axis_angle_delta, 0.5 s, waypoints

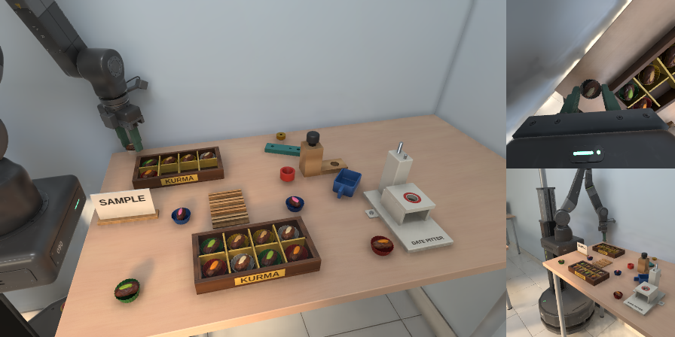R 278 252 851, 5 6 -100, 75 -66 0, 41. Base. Camera 475 -540 1286, 15 80 -58, 98 -20 -2

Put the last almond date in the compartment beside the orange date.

position: 3.7 -4.3 2.8; rotation: -0.02 0.00 1.00 15.0; gripper: 3.9
base: 0.0 0.0 0.0
